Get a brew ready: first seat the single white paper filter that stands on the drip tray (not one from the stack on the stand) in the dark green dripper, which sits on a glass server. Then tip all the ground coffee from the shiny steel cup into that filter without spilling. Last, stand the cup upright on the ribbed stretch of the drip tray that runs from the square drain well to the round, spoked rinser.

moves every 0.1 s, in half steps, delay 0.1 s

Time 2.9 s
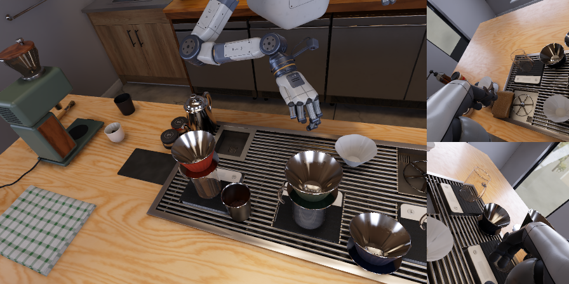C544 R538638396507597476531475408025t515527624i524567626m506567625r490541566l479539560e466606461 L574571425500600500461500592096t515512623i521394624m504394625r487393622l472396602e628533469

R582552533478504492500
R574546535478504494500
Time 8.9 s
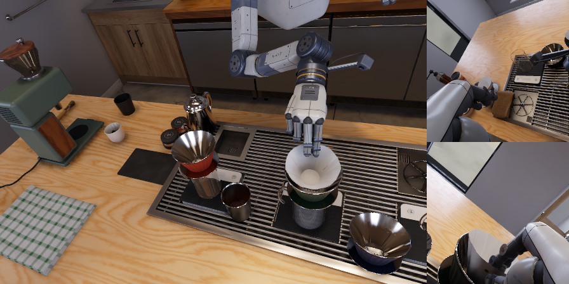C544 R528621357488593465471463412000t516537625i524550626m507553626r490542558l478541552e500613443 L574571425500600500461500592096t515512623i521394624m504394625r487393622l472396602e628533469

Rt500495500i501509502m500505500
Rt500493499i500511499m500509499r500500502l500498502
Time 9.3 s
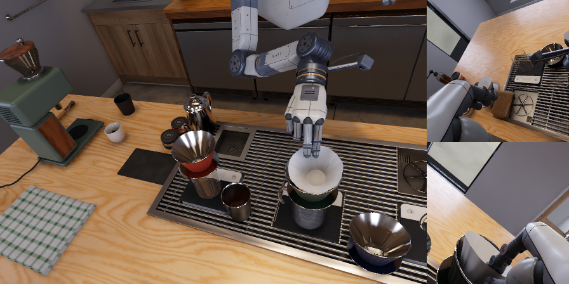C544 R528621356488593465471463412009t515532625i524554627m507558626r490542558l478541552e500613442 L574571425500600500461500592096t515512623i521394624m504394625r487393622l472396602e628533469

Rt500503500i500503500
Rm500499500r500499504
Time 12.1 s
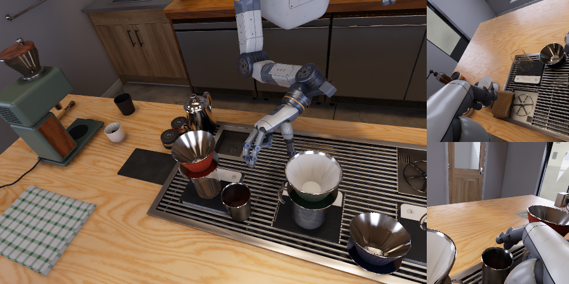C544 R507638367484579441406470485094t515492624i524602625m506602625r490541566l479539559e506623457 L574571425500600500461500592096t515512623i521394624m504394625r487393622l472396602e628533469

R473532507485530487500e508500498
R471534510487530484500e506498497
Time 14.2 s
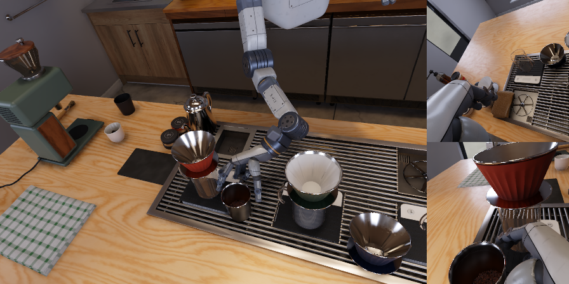C544 R483660361468569435410500544094t515492624i524601625m506602625r490541566l479539559e509614443 L574571425500600500461500592096t515512623i521394624m504394625r487393622l472396602e628533469

R491506483t500512500i500489500m500488500
R496504491t500511500i500490500m500488500
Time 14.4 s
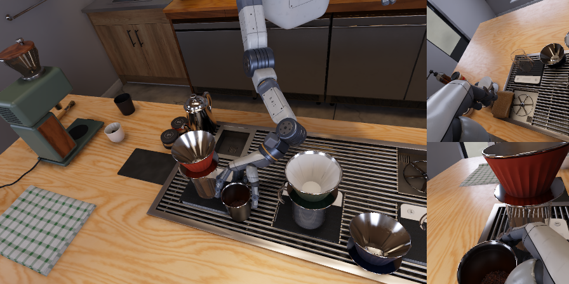C544 R481661358468569435410500544077t515501625i524592626m506594625r490541566l479539559e510612441 L574571425500600500461500592096t515512623i521394624m504394625r487393622l472396602e628533469

Rt500501500i500501500m500500501
Rt500507500i500498500m500498500r500500499l500501499
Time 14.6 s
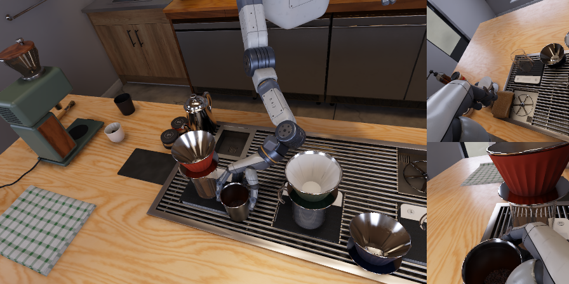C544 R481662357468569435410500544067t515506624i524588626m506587625r490541566l479539559e510611440 L574571425500600500461500592096t515512623i521394624m504394625r487393622l472396602e628533469

Rt500512500i500496500m500496499r500500497l500500498
Rt501515500i499493500m500493499l501500497
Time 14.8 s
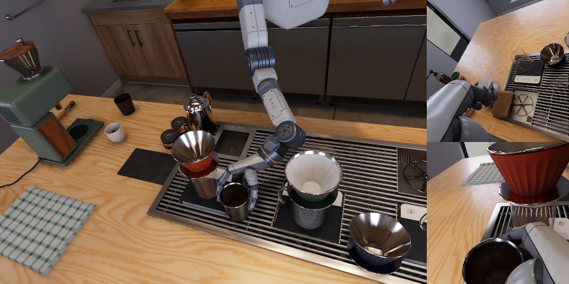C544 R481662357468569435410500544069t515505624i524589626m506589626r490541566l479539559e510611440 L574571425500600500461500592096t515512623i521394624m504394625r487393622l472396602e628533469

Rr500500497l501500497
Rt500515499i500493500m500492499r500500497
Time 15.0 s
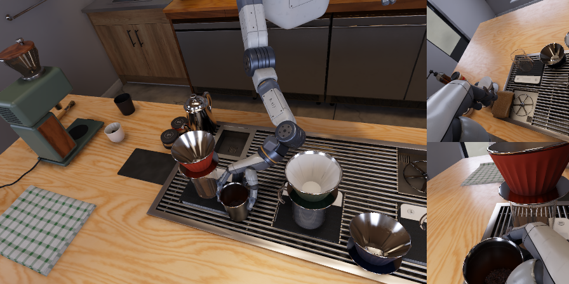C544 R481662357468569435410500544064t515508625i524587626m506588625r490541564l479539558e510611440 L574571425500600500461500592096t515512623i521394624m504394625r487393622l472396602e628533469

Rt500514499l501501498
Ri500493500r500500497l500500498
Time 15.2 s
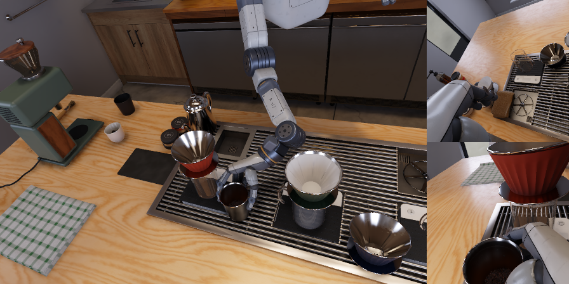C544 R481662357468569435410500544064t515508625i523587626m506588625r490541562l479539556e510611440 L574571425500600500461500592096t515512623i521394624m504394625r487393622l472396602e628533469

R500492500l500500498
R502480498502498502500
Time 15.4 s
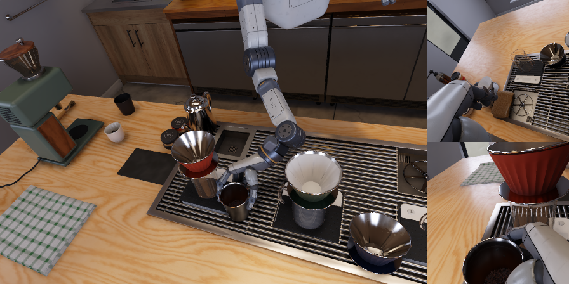C544 R481662357468569435410500544064t515508625i524587626m506587625r490541561l479540555e510611440 L574571425500600500461500592096t515512623i521394624m504394625r487393622l472396602e628533469

R507464493505492505500r500501497l500501498
R514452489508486511500
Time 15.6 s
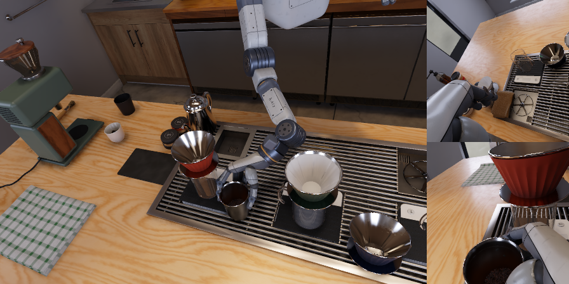C544 R481660357468570436410500544064t515508625i524587626m506587625r490541559l479539554e510612441 L574571425500600500461500592096t515512623i521394624m504394625r487393622l472396602e628533469

R520442486513478514500
R523438483516472517500
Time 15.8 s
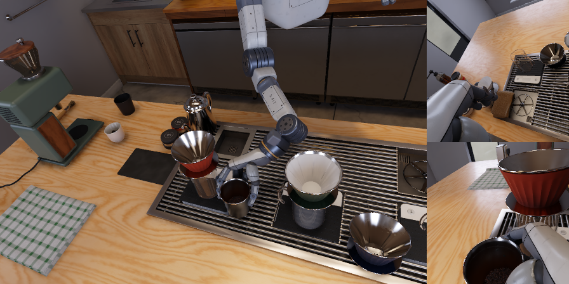C544 R483653356470571436407493537064t515508625i524587626m506587625r490541557l478540552e509613442 L574571425500600500461500592096t515512623i521394624m504394625r487393622l472396602e628533469

R521438484516470519500t502514499r500501499l500501499
R520442488516470519500
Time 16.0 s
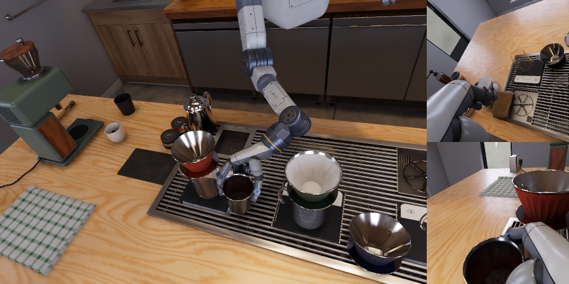C544 R485648354472572437405487528064t515508625i524587626m506587625r490541557l478540552e508613442 L574571425500600500461500592096t515512623i521394624m504394625r487393622l472396602e628533469

R519446492516470517500
R517452495516474517500
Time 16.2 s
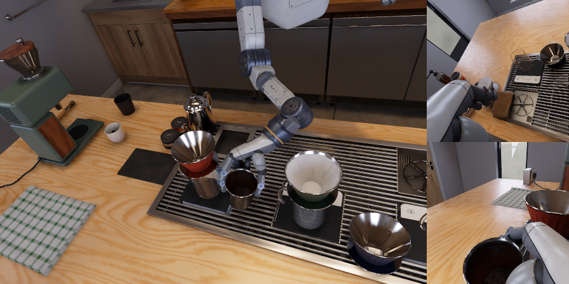C544 R488642353473574439404479517064t515508624i524587626m506587625r490542557l478541551e506613443 L574571425500600500461500592096t515512623i521394624m504394625r487393622l472396602e628533469

R512464498513480514500e480498500
R508476498508488509500
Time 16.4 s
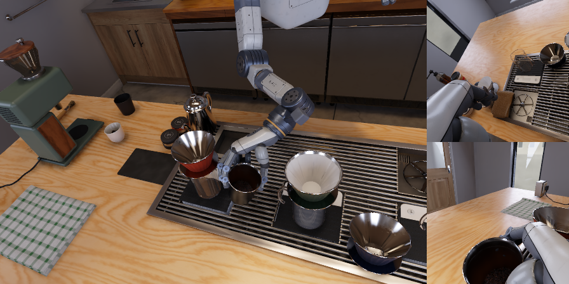C544 R490635352475577441404471503064t515508624i524587626m506587625r490542556l478541551e503614444 L574571425500600500461500592096t515512623i521394624m504394625r487393622l472396602e628533469

R504488497503494504500
hold
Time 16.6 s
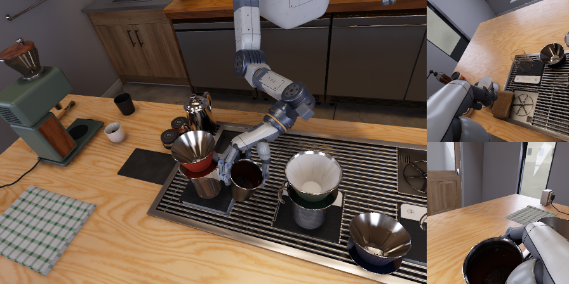C544 R491634352475577442405468499064t515508624i524587626m506587625r490542556l478541551e503613443 L574571425500600500461500592096t515512623i521394624m504394625r487393622l472396602e628533469

hold
hold
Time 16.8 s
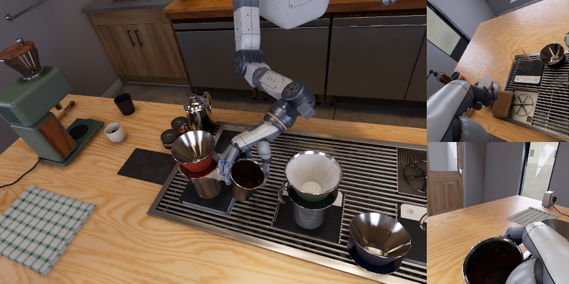C544 R491633352475577442405469498064t515508624i524587626m506587625r490542556l478541551e503613443 L574571425500600500461500592096t515512623i521394624m504394625r487393622l472396602e628533469

hold
hold
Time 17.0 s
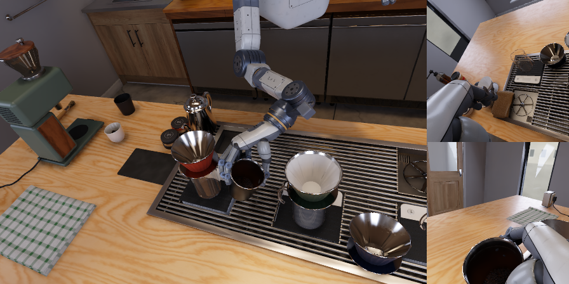C544 R491633352475577441405469498064t515508624i524587626m506587625r490542556l478541551e503613443 L574571425500600500461500592096t515512623i521394624m504394625r487393622l472396602e628533469

R502494502500496502500
R504486501503492506500
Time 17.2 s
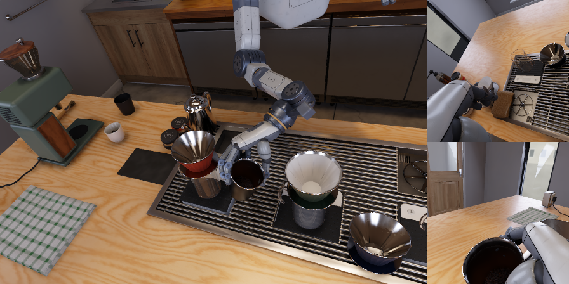C544 R491633352476577441405469498064t515508624i524587626m506587625r490542556l478541551e502614444 L574571425500600500461500592096t515512623i521394624m504394625r487393622l472396602e628533469

R508476500508486509500
R513466502511480512500
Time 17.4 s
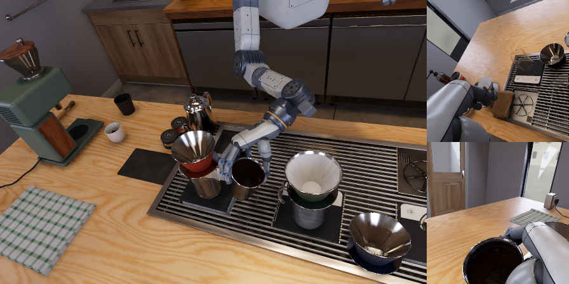C544 R491631352476578442406466494064t515508624i524587626m506587625r490542556l478541551e501614444 L574571425500600500461500592096t515512623i521394624m504394625r487393622l472396602e628533469

R516458501513474516500
R520454500516472519500
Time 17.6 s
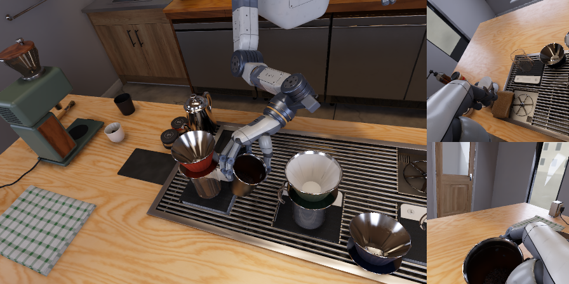C544 R492628352477578443408463487064t515508624i524587626m506587625r490542556l478541551e500614444 L574571425500600500461500592096t515512623i521394624m504394625r487393622l472396602e628533469

R522450500516470519500
R526452499516470519500
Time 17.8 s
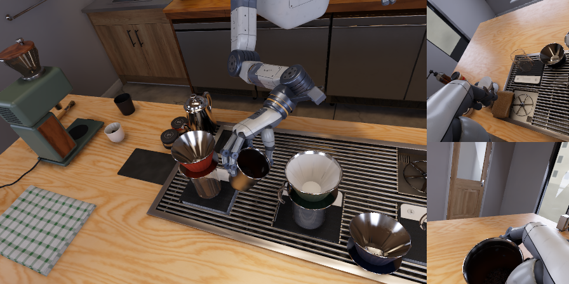C544 R495624352477580445413458475064t516508624i524587626m506587625r490542556l478541551e498613444 L574571425500600500461500592096t515512623i521394624m504394625r487393622l472396602e628533469

R530452496518470519500
R531454494518472519500
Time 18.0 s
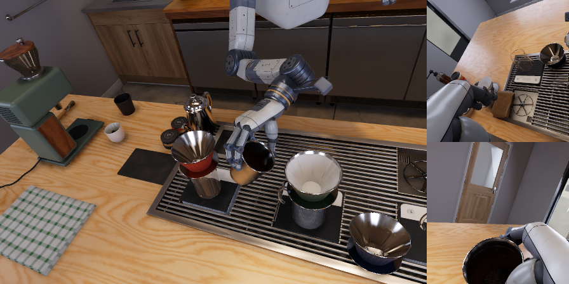C544 R497619352477582447419454463064t516508624i524587626m506587625r490542556l478541551e496612443 L574571425500600500461500592096t515512623i521394624m504394625r487393622l472396602e628533469

R531464494514476522500
R531472494513480526500
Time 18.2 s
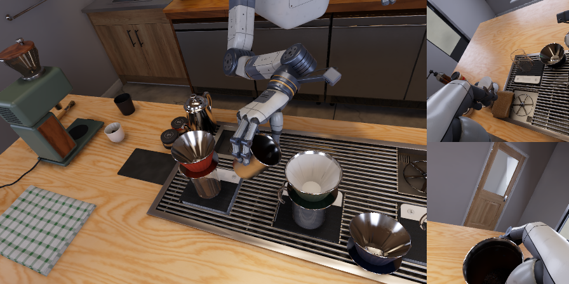C544 R501613352477584450427451452064t516508624i524587626m506587625r490542556l478541551e495610441 L574571425500600500461500592096t515512623i521394624m504394625r487393622l472396602e628533469

R529482492514486530500
R525492493510494533500e510484480
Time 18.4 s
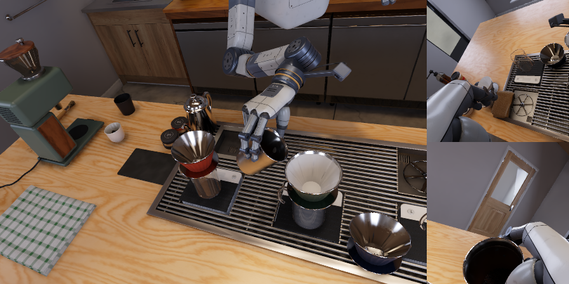C544 R504610351473584452436447444064t516508624i524587626m506587625r490542556l478541551e496609440 L574571425500600500461500592096t515512623i521394624m504394625r487393622l472396602e628533469

R524502495509498535500
R519506494507500537500t499514499r500501499l500501500
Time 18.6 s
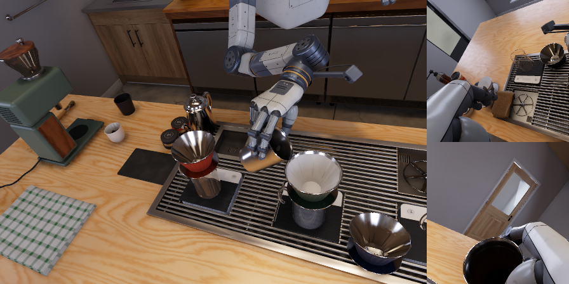C544 R507609350464582455445442439064t516508624i524587626m506587625r490542556l478541551e497607437 L574571425500600500461500592096t515512623i521394624m504394625r487393622l472396602e628533469

R520506496507500537500
R522506496509500537500
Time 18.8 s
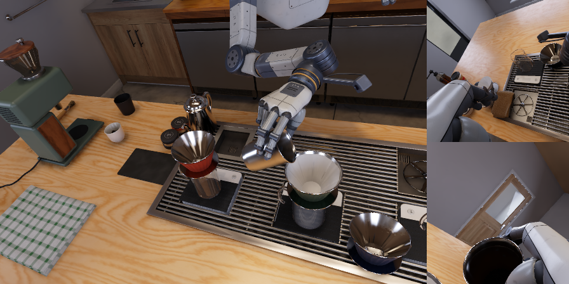C544 R509610350450576458456436437064t515508624i524587626m506587625r490543556l478542551e500606436 L574571425500600500461500592096t515512623i521394624m504394625r487393622l472396602e628533469

R522506496509500537500
R520506496508500539500
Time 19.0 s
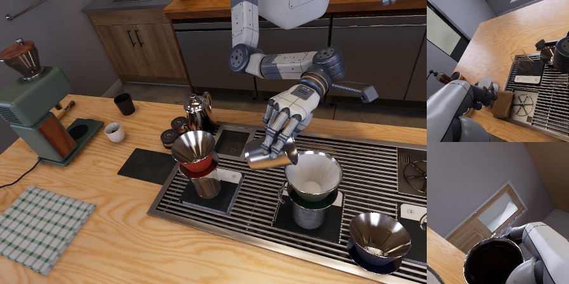C544 R511610349440569460465433435063t515508624i524586626m506587625r490543556l478542551e503605434 L574571425500600500461500592096t515512623i521394624m504394625r487393622l472396602e628533469

R520506496508500539500
R520506496507500537500
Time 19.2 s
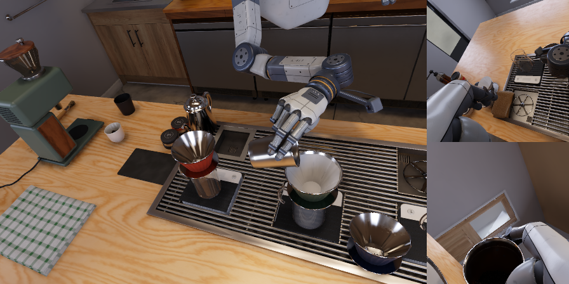C544 R513611349430560462476430433063t515508624i524586626m506587625r490543556l478542551e506604434 L574571425500600500461500592096t515512623i521394624m504394625r487393622l472396602e628533469

R520504496507500535500
R516504497507500535500
